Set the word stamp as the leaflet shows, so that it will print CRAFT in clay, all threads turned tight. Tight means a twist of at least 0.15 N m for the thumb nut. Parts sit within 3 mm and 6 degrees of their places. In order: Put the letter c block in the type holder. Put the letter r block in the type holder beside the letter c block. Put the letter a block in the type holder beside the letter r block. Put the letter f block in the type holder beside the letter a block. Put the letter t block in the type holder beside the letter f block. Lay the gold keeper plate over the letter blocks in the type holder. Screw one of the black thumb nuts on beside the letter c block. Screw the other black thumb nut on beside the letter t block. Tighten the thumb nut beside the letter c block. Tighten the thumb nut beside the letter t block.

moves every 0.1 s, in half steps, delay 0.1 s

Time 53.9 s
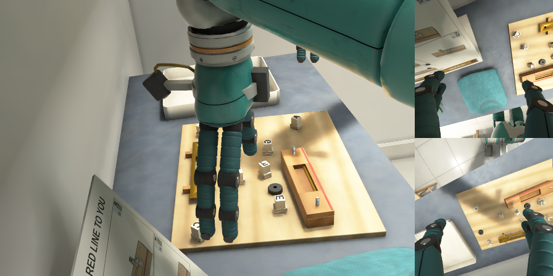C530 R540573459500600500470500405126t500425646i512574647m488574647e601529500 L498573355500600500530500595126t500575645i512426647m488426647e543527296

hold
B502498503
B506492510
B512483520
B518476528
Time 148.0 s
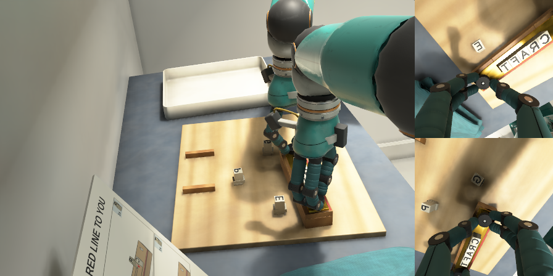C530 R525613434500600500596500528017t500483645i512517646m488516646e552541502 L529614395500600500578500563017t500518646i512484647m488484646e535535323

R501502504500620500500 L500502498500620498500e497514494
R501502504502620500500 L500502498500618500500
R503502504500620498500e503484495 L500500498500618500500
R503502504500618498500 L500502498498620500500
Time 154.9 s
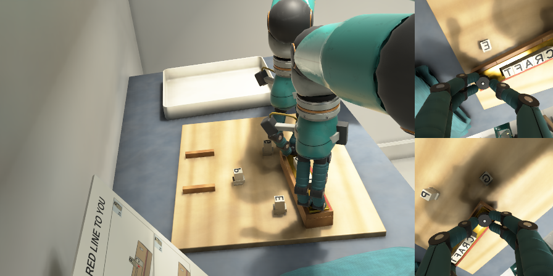C530 R525613434500600500587500549017t500482646i512516646m488516646e551543502 L530614395500600501562500578016t500518646i512484646m488484646e535534323

R501502504500620500500e504484497 L500502498498620500500
R501502504500620500500 L499502496500620500500
R501502504500620498500 L499502496500620500500e498512490
R500502502500620498500 L499502496498620500500
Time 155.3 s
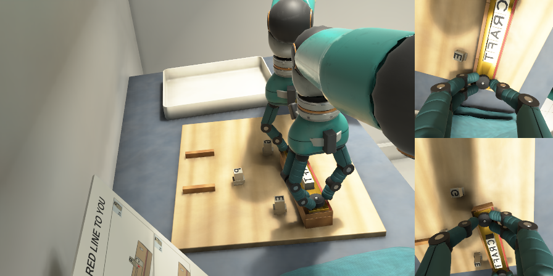C530 R525613434500600500593500463017t500482646i512516646m488516646e552540502 L530614395500600501600500501016t500517646i512484647m488484646e534537322

R502502502500620500500 L499502496498618500500
R502502502500618500500e503482495 L499502496498618500500e498514498
R502502502500618500500 L498502498498620500500
R502502502500612500500 L498502498500612500500
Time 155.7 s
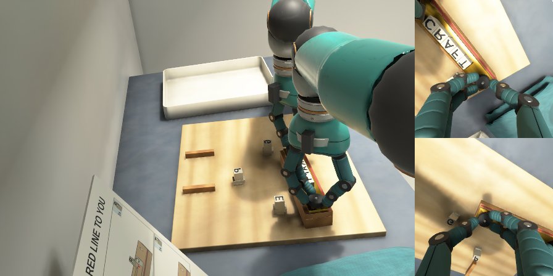C530 R525613434499600500541500409016t500483646i512517646m488516646e553538501 L530614395500600500572500431016t500517645i512484647m488483647e534539321

R502502502500570498500 L498502498500570500500e500504498
R502502500500526498500 L500502500500526500500
L500502500
R500502500
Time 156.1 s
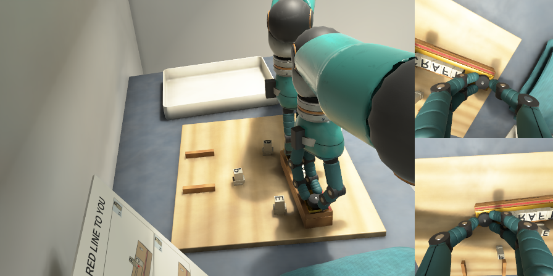C530 R525614434500600500499500400016t500483646i512517646m488516646e553536501 L530614394500600500537500407016t500517645i512484647m488483647e533541321

Rt500505498m500497499 Lt500495498i500503499
R500502500500496500500t500502500i500499500m500499500 L500502500500496500500t500498500i500501500m500501500
R500502500500492500500t500499500i500501500m500501500 L500502500500490500500t500501500i500499500m500499500
R500502500500486500500t500498500i500502500m500502500 L500502500500486500500t500502500i500498500m500498500
R500502500500476500500t500497500i500503500m500503500 L498502500500476500500t500503500i500496500m500497500
